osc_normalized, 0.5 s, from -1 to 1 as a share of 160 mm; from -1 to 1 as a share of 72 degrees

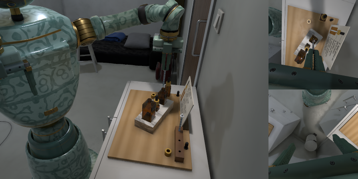R 390 -131 314, 0 0 -100, 0 100 0, 110. L 437 415 238, 0 -1 -100, 78 63 0, 5. Base. Camera 881 -142 600, -62 54 -56, 66 76 0

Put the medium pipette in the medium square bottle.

[0.000, 0.000, 0.000, 0.000, 0.000, 0.000, -1.00, 0.005, 0.005, -0.297, 0.006, 0.002, 0.000, 1.00, 0.000, 0.000, 0.000]
